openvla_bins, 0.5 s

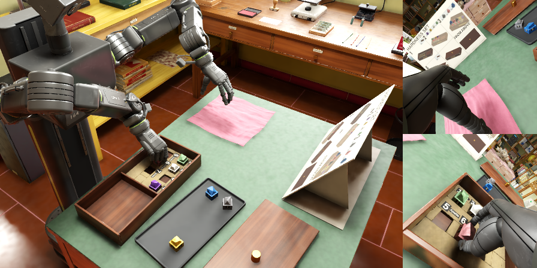R -137 82 1118, 0 76 65, 81 38 -45, 12, tips 12 22 104, 13 56 105, 5 37 53, -8 36 47, -18 35 43. L 44 -126 1175, 0 77 64, -82 -37 44, 81, tips 13 10 103, 18 -89 104, 3 -90 105, -11 -90 102, -24 -88 86. Base. Camera 1630, 0 -77 -64

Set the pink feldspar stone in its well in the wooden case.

128 128 128 128 128 128 52 127 115 131 126 141 131 128 128 128 128 128 128 128 128 128 128 128 128 128 128 128 255 128 128 128 128 128 128 128 128 128 128 128 128 128 128 128 128 128 128
